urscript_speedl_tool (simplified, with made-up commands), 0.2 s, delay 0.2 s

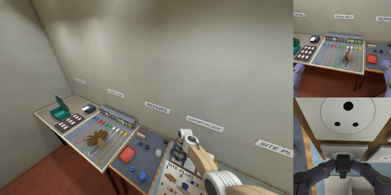R 218 729 347, -5 100 -8, 86 0 -51, 18, tips 0 -16 145, 0 19 146. L -553 250 105, 24 50 83, 96 1 -28, 126, tips 0 75 146, 0 -74 147. Base. Camera 804, 0 54 84, 100 0 0

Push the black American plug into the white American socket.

right: speedl(in_tool([0.006, 0.107, -0.146, 0.11, 0.07, 0.38]), a=5)
right: rq_move(169)
right: set_thumb([0.000, -0.072, 0.003])
right: set_index([0.000, 0.064, 0.002])
left: speedl(in_tool([-0.007, -0.004, -0.009, 0.00, 0.00, 0.00]), a=5)
left: rq_move(0)
left: set_thumb([0.000, 0.000, 0.000])
left: set_index([0.000, 0.000, 0.000])
set_base([0.000, 0.000, 0.00])
